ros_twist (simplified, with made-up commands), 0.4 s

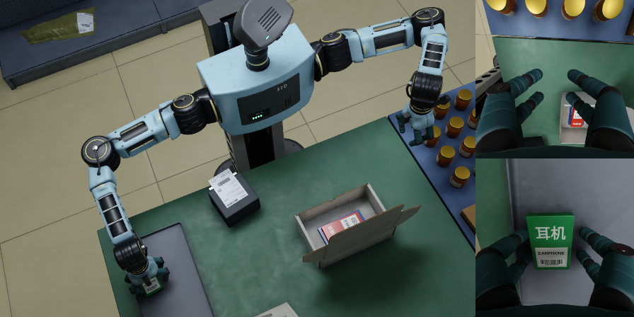R 382 -532 800, 0 0 -100, -10 100 0, 64, tips 19 -40 131, 19 40 131, -19 40 131, -19 -40 131. L 379 323 980, 0 0 -100, 100 0 0, 32, tips 18 24 131, 19 -24 131, -19 -24 131, -19 25 131. Base. Camera 1022 -327 2368, -50 11 -86, 39 91 -12

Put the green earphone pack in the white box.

right_twist: {linear: {x: 0.000, y: 0.000, z: 0.000}, angular: {x: 0.00, y: 0.00, z: 0.00}}
right_gripper: {position: 0.036}
right_thumb: {thumb_x: 0.000, thumb_y: 0.022, thumb_z: 0.000}
right_index: {index_x: 0.000, index_y: -0.022, index_z: 0.000}
right_middle: {middle_x: 0.000, middle_y: -0.022, middle_z: 0.000}
right_ring: {ring_x: 0.000, ring_y: 0.022, ring_z: 0.000}
left_twist: {linear: {x: 0.000, y: 0.000, z: 0.000}, angular: {x: 0.00, y: 0.00, z: 0.00}}
left_gripper: {position: 0.032}
left_thumb: {thumb_x: 0.000, thumb_y: 0.000, thumb_z: 0.000}
left_index: {index_x: 0.000, index_y: 0.000, index_z: 0.000}
left_middle: {middle_x: 0.000, middle_y: 0.000, middle_z: 0.000}
left_ring: {ring_x: 0.000, ring_y: 0.000, ring_z: 0.000}
cmd_vel: {linear: {x: 0.000, y: 0.000}, angular: {z: 0.000}}
